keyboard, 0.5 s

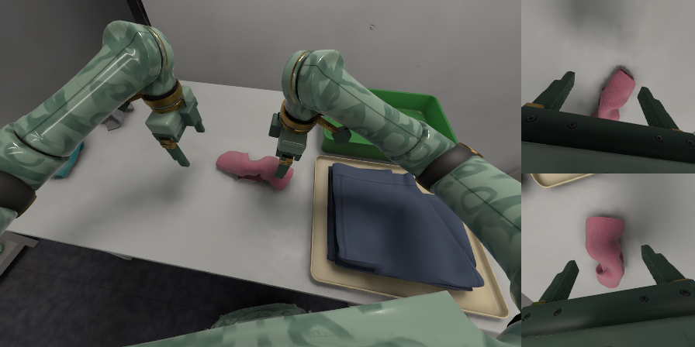R 52 378 307, -12 98 13, -18 11 -98, 93. L -163 363 328, 9 100 4, 19 -6 98, 94. Base. Head -8 56. Camera 506, 0 83 56, 100 0 0

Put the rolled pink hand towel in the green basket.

R> d4 r2 k1 L> d5 f2 w3
